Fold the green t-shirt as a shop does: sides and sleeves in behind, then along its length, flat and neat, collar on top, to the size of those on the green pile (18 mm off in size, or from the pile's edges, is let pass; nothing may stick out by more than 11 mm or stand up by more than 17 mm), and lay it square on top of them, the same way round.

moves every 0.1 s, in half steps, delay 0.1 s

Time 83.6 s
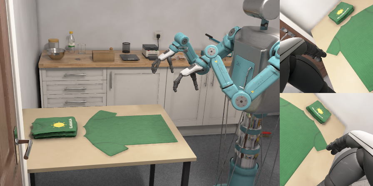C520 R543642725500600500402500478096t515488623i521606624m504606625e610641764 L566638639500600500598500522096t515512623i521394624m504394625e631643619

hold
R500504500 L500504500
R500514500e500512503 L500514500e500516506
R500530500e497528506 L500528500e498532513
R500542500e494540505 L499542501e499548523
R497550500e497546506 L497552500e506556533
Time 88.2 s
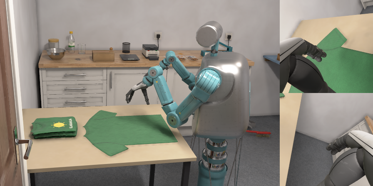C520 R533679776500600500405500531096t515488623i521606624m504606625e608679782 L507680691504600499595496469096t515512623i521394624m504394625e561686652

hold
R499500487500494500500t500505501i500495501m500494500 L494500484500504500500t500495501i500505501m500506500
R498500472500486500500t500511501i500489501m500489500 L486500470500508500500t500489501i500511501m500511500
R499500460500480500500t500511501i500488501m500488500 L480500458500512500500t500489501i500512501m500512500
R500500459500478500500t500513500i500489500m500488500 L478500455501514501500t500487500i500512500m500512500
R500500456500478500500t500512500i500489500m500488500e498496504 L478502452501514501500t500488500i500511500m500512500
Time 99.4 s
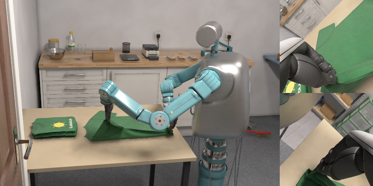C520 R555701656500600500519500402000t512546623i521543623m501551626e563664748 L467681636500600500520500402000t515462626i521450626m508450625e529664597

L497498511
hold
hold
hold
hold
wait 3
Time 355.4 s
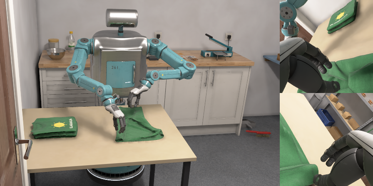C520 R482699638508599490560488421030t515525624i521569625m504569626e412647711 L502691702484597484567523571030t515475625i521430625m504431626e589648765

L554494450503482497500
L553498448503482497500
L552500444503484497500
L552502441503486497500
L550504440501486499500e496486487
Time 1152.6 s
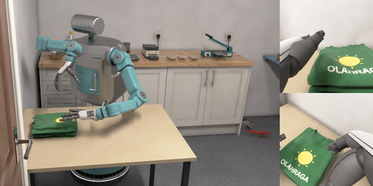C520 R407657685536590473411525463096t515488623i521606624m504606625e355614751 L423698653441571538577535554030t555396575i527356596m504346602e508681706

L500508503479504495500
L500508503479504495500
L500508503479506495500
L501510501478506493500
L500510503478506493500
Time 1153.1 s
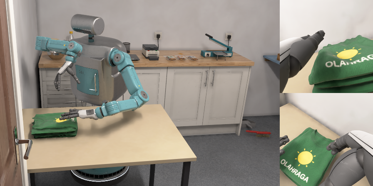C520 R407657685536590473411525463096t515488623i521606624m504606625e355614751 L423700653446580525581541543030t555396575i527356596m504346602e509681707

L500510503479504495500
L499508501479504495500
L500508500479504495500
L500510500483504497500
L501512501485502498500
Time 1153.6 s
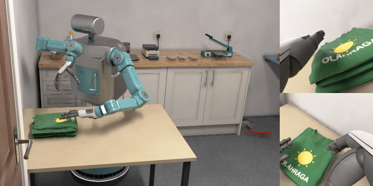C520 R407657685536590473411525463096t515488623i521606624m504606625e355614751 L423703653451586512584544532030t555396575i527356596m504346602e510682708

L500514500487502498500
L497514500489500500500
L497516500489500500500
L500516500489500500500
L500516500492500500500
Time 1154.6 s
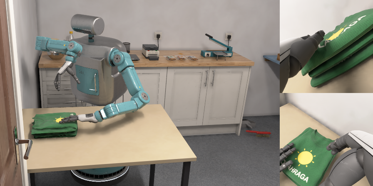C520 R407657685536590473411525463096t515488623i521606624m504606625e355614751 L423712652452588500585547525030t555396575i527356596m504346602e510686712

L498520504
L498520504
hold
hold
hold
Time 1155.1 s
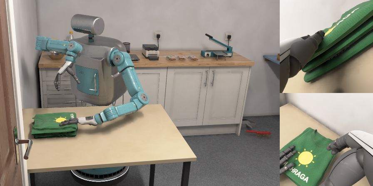C520 R407657685536590473411525463096t515488623i521606624m504606625e355614751 L423715653452588500585547525030t555396575i527356596m504346601e509687713

hold
L500502500500500500500m500501501
hold
Lm500502501
L500500500
hold
Lm501501500
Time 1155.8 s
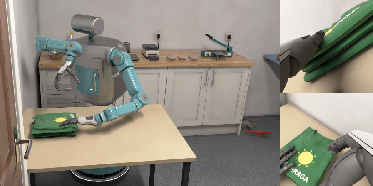C520 R407657685536590473411525463096t515488623i521606624m504606625e355614751 L423716653452587500585547525030t555396575i527356596m504347602e509687714

hold
Lm501501501
Lm500502503
hold
Lm500501502
L500498500m500500501
L500490500m500499500
L500484500
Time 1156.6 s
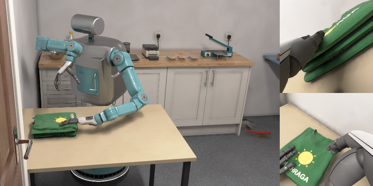C520 R407657685536590473411525463096t515488623i521606624m504606625e355614751 L423715653452588500585547525030t555396575i527356596m504347602e510687713

L499478499
L499476499500500497500
L497476500
L496478498m500500499
L494480497
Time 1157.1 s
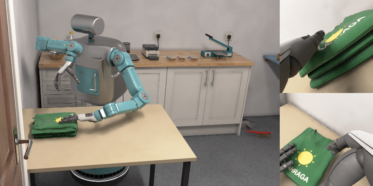C520 R407657685536590473411525463096t515488623i521606624m504606625e355614751 L423710653453588500585546525030t555396575i527356596m504347603e511684711

L494484497501500499500
L492490497
L487494495500500497500
L482496495500500497500
L479496495500500497500
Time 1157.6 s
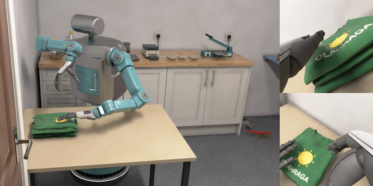C520 R407657685536590473411525463096t515488623i521606624m504606625e355614751 L420706652454589500586544525030t555396575i527356596m504347602e509683709

L478496493500500497500
L475496493
L473498492500500497500
L472498493
L473500492500502497500
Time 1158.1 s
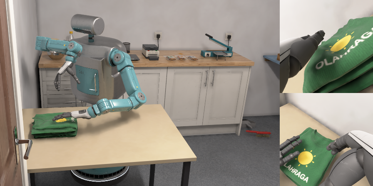C520 R407657685536590473411525463096t515488623i521606624m504606625e355614751 L414706650456590500587542525030t555396575i527356596m504347602e503683706

L476498492501500499500
L478500493501500499500
L483500497
hold
L497500500
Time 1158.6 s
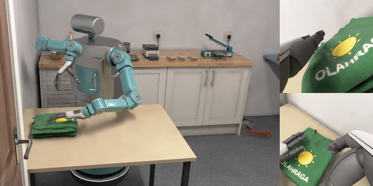C520 R407657685536590473411525463096t515488623i521606624m504606625e355614751 L408705649458591501588541525030t555396575i527356596m504347602e498683703

hold
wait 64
L500504500
L500508500
L500510500
L500512500
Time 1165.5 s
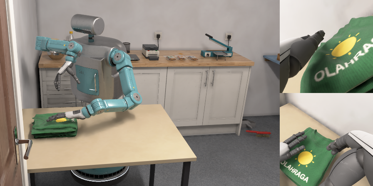C520 R407657685536590473411525463096t515488623i521606624m504606625e355614751 L408707649457590501588541525030t555396575i527356596m504347602e498683704

L500514500
L500516500
L500516500
L500516500
L500514500
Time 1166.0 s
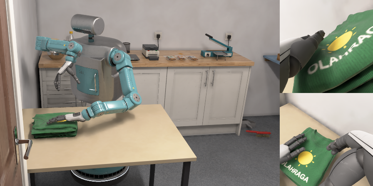C520 R407657685536590473411525463096t515488623i521606624m504606625e355614751 L408710649457591501588541525030t555396575i527356596m504347602e497685705

L500514500499500501500
L500514500
L500514500
L500512500
L500510500
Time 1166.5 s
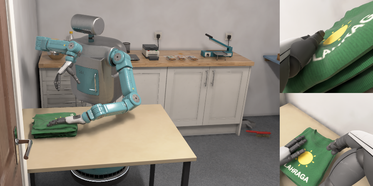C520 R407657685536590473411525463096t515488623i521606624m504606625e355614751 L408714649457590501587542525030t555396575i527356596m504347602e497686706

hold
hold
hold
hold
hold
hold
Li500501501
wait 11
L500490500
L501480501501500499500
L503470500
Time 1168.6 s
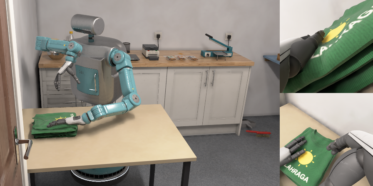C520 R407657685536590473411525463096t515488623i521606624m504606625e355614751 L408713649457590501588542525030t555396575i527357597m504347601e497685705

L503468500500500497500
L501464499500500497500
L504464499502500496500
L504462499502500496500
L504462499503502494500
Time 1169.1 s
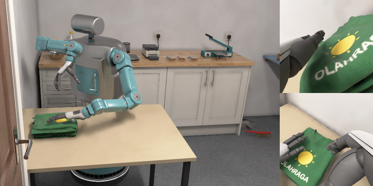C520 R407657685536590473411525463096t515488623i521606624m504606625e355614751 L409705649460592502589539525030t555396575i527357597m504347601e499682702

L504460499505502493500
L504460499507502490500
L503458497508502488500
L504458496508502488500
L506456495508502488500
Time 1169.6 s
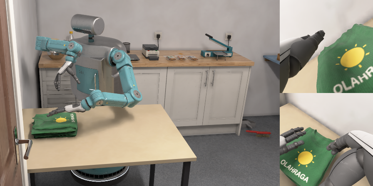C520 R407657685536590473411525463096t515488623i521606624m504606625e355614751 L411694649468594507592530525030t555396575i527357597m504347601e497675697

L506456495509502486500
L506456495509502486500
L506456495509502486500
L506456495509502486500
L506456495509502486500
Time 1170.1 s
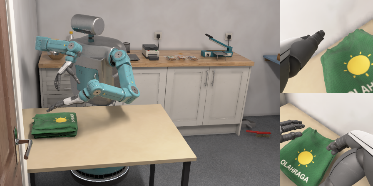C520 R407657685536590473411525463096t515488623i521606624m504606625e355614751 L413683648479597515595516525030t555396575i527357597m504347601e492666690

L505458493509502489500
L506458492508502488500
L506460492509502486500
L506462492509502486500
L506464492508502488500
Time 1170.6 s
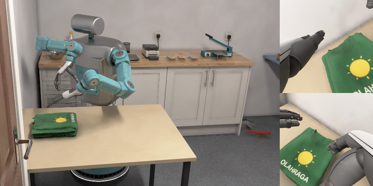C520 R407657685536590473411525463096t515488623i521606624m504606625e355614751 L415673646491597523597503524030t555396575i527357597m504347601e485656685

L507466490508502488500
L507468490508502488500
L506470492508502488500
L506474492506502489500
L505476490507502490500
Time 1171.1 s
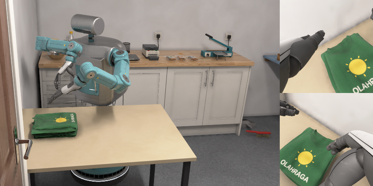C520 R407657685536590473411525463096t515488623i521606624m504606625e355614751 L417664644502596529597491522030t555396575i527357597m504347601e478646683

L505478490507502490500
L506478492505502490500
L506482492503502492500
L505484493505502493500
L505486493505500493500
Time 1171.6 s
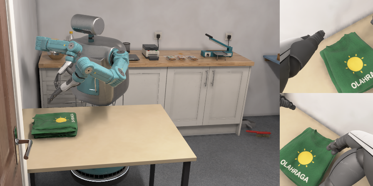C520 R407657685536590473411525463096t515488623i521606624m504606625e355614751 L419659642510593534596482520030t555396575i527357597m504347601e471637682

L503488494505500493500
L503492497
hold
hold
hold
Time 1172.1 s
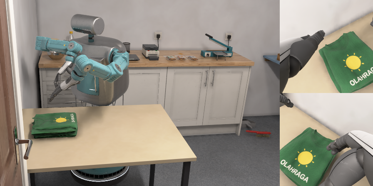C520 R407657685536590473411525463096t515488623i521606624m504606625e355614751 L419657641514592537596478519030t555396575i527357597m504347601e469634682

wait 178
L497506500501498501500
L493510501503496503500
L491512502504492504500
L491514502505492506500
L491516502507492505500
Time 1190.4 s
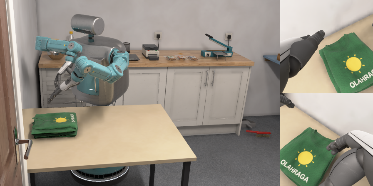C520 R407657685536590473411525463096t515488623i521606624m504606625e355614751 L418658642510591539595480522030t555396575i527357597m504347601e470637682

L491516502507490505500
L490516504505490506500
L491518502507490507500
L490520504507488507500
L489520502508488506500
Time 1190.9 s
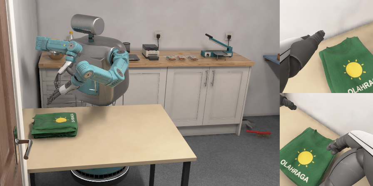C520 R407657685536590473411525463096t515488623i521606624m504606625e355614751 L415663643502589545594483529030t555396575i527357597m504347601e472643682

L487520504510488507500
L484520504508488509500
L486522502508486509500e517524503
L487522504508486509500
L487522504508486509500
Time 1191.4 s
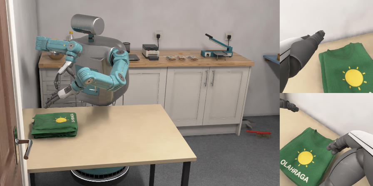C520 R407657685536589473411525463096t515488623i521606624m504606625e355614751 L411668644490585551591487539030t555396575i527357597m504347601e475649683

L486522502508486509500
L486522502511486509500
L484524504511486509500
L486524502510484510500
L486524502510484510500
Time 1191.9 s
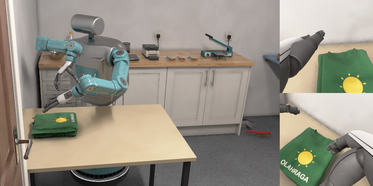C520 R407657685536590473411525463096t515488623i521606624m504606625e355614751 L407674645477579556586490549030t555396575i527357597m504347601e478656685

L486522502511484509500
L483522502511484509500
L483522502510484510500
L484522501510484510500
L486522499511486509500
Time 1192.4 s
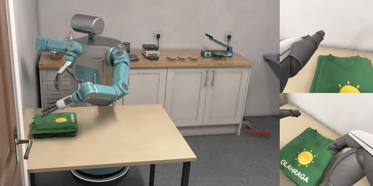C520 R407657685536589473411525463096t515488623i521606624m504606625e355614751 L402679645462571559579492561030t555396575i527357597m504347601e480664688

L484522501514488509500
L483522499517490512500
L483522499518490511500
L483520497518490511500
L483518497518492511500
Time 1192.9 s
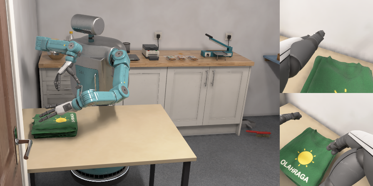C520 R407657685536590473411525463096t515488623i521606624m504606625e355614751 L398684645450559564573490567030t555396575i527357597m504347601e478669690

L485518498518492511500
L485516498518492511500
L485516498518492511500
L486516499517492509500
L487518498515492508500
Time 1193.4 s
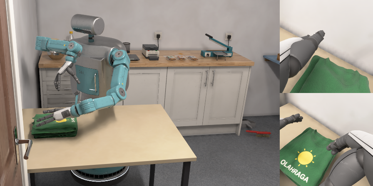C520 R407657685536590473411525463096t515488623i521606624m504606625e355614751 L393688645441543568570485570030t555396575i527357597m504347601e474671692

L489516500514494509500
L492516500514494509500
L492516500514494509500
L493516501514494506500
L493516501513494505500
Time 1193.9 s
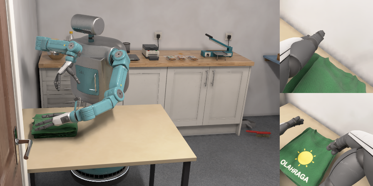C520 R407657685536590473411525463096t515488623i521606624m504606625e355614751 L390691645434529569567481572030t555396575i527357597m504347601e471674693

L496516501511496506500
L496516501511496506500
L497514503510496505500
L499512501507496505500
L499508501
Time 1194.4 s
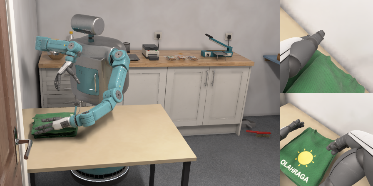C520 R407657685536590473411525463096t515488623i521606624m504606625e355614751 L389695645430519569565477573030t555396575i527357597m504347601e469676695

hold
hold
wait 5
L498500504
L498500507
L498500507
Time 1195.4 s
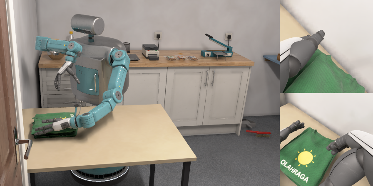C520 R407657685536590473411525463096t515488623i521606624m504606625e355614751 L389696646429518569565477573030t555396575i527357597m504347601e470677695

L498498507
L498498510
L497500511
L497498511
L498496510
